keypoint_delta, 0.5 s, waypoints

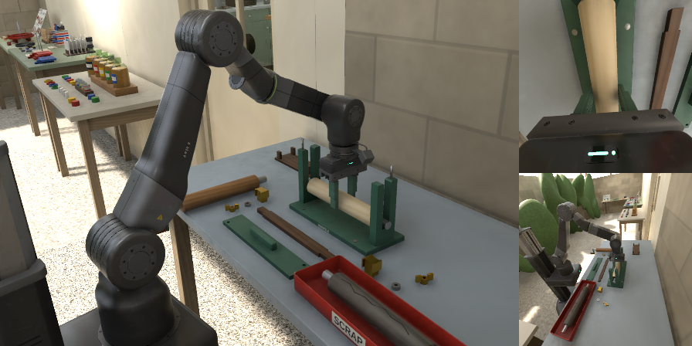R 174 555 1091, 0 100 0, -85 0 -53, 43. Base. Camera 619, -2 40 92, 100 6 0

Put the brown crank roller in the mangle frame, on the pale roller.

R500492500515499509486499491
